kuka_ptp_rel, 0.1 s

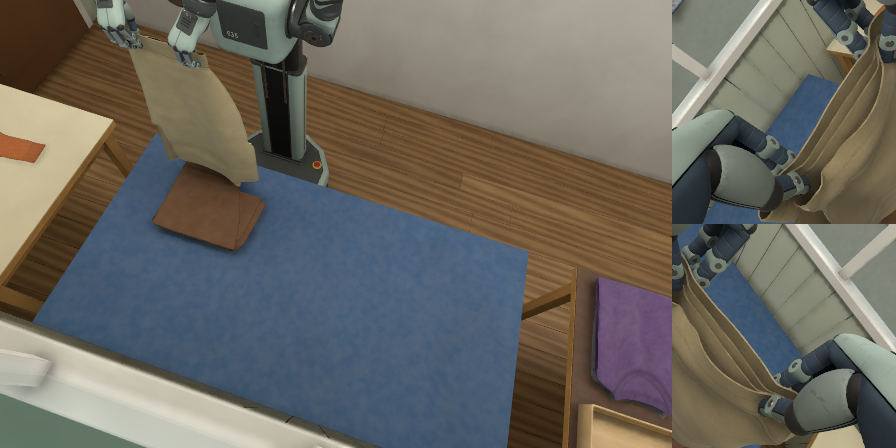R joints 163 24 60 91 64 -45 -26, 439 -93 527, -14 12 -98, 97 23 -11, 0, tips 13 31 104, 18 43 106, 4 43 106, -11 39 102. L joints 164 15 59 88 56 -47 -17, 439 31 525, -14 -12 -98, -96 25 10, 0, tips 13 -30 105, 18 -42 106, 4 -42 106, -11 -39 102. Torso joints 771. Base. Camera 1014 499 1175, -42 -6 -91, -30 95 7

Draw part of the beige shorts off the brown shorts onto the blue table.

; hold
